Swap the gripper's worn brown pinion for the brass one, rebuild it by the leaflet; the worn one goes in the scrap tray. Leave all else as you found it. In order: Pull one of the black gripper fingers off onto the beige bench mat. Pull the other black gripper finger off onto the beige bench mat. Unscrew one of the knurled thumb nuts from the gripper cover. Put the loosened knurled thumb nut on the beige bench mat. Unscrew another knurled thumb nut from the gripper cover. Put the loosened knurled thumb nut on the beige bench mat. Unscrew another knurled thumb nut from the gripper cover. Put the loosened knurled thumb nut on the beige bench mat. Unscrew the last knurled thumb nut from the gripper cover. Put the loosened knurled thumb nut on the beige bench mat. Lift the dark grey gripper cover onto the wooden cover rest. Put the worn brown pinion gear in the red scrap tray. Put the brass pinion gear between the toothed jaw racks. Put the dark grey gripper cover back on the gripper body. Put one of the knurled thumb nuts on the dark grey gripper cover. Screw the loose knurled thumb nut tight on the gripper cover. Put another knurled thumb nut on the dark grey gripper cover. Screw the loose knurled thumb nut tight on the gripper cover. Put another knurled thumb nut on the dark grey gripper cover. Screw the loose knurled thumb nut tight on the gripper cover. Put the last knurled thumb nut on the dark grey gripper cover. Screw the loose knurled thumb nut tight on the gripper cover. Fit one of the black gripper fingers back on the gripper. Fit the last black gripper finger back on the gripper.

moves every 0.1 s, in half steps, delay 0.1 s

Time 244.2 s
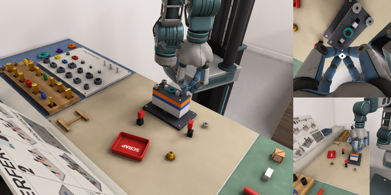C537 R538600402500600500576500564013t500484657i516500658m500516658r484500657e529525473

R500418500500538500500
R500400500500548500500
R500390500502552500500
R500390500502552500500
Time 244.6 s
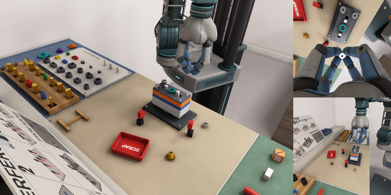C537 R538581402500600499592500539013t500484657i516500658m500516658r484500657e530524474

R502398500502550500500
R500416500502542502500
R498436498502532500500
R494464494502524500500
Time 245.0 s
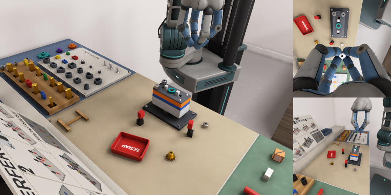C537 R538561402500600500600500507013t500484657i516500658m500516658r484500657e533524469

R489490491500518500500
R485520483500520502500
R481546479500526502500
R474570474500536500500
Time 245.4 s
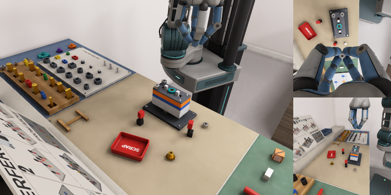C537 R536560400500600500600500494013t500484657i516500658m500516658r484500657e534525466

R468584470500546500500e496500496
R464594464500552500500
R465600462500554500500
R461602463498554500500
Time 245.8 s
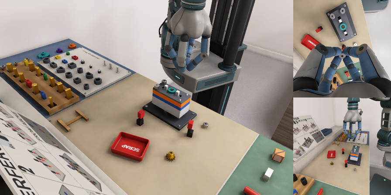C537 R529579393500600501591500458013t500484657i516500658m500516657r484500657e533525464

R461602463498554500500
R463602462498556500500
R463604462498556500500
R466604466498554502500
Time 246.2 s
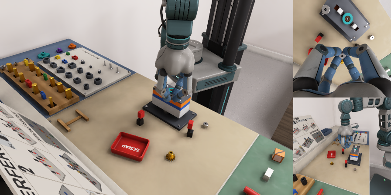C537 R521601385500600501567500426013t500484657i516500658m500516657r484500657e530528457

R472604472498552502500
R485596483498548500500
R494582494498540500500
R498560498498524500500
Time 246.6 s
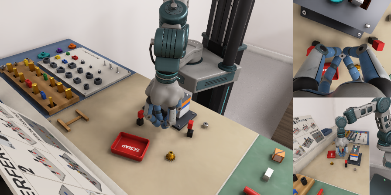C537 R516622380501600501536501407013t500484657i516500658m500516657r484500657e528532447

R502540500498510500500t500504498i493501496m500492496r507501496
R500520500t500501499i498500499m500497499r502500499
R500506500t500499500i501500500m500501500r499500500
Rt500497500i503500500m500504500r497500500
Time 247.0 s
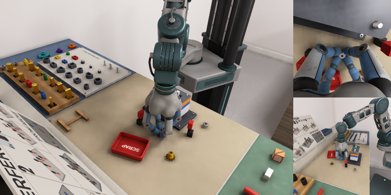C537 R516630380501600500529500404014t500483657i517500658m500516658r484500657e527534444

Rt500495500i505500500m500506500r495500500
Rt500496500
Rt500497500i504500500
Rm500502500r498500500
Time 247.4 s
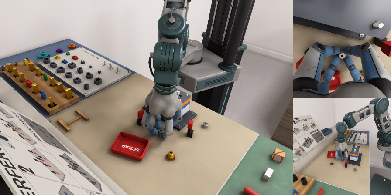C537 R516630380500600500529500404023t500479657i521500657m500521657r480500657e527534444

Rm500502500
hold
Rm500501500
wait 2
R500482500t500504500i496500500m500496500r504500500
R500464500500508500500
R500448502500546500500t500504500i495500500m500496500r504500500
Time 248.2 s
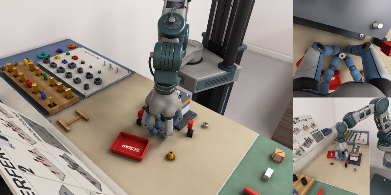C537 R516629380500600500529500404024t500479657i522500657m500522657r479500657e527534445

R500444504500586500500t500504500i495500500m500496500r504500500
R501444508502604500500t500504500i495500500m500496500r504500500
R501446514502604500500t500504500i495500500m500496500r504500500
R501450520500602500500t500505500i495500500m500496500r504500500
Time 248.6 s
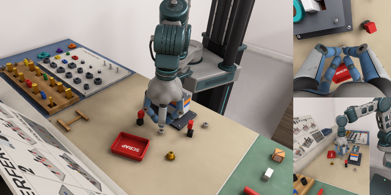C537 R516617381500600500478500402013t500485657i516500657m500517657r484500657e530531449

R502456526500600502500t500504500i495500500m500496500r504500500
R502462536502598500500t500505500i495500500m500496500r504500500
R503468540502600500500t500505500i494500500m500495500r505500500
R503472548500604500500t500506499i494500499m500495500r506500500e515484545
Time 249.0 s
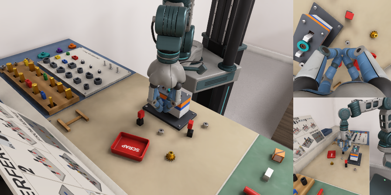C537 R517609385500600500424500435006t500488658i512500658m500513657r487500658e533527455

R506476554500608500500m500494499r507500499e517486551
R506478558502610500500i494500497m500496498r505500498
R506480558502612500500t500508496i490500495m500492496r508500495
R504482556502612500500
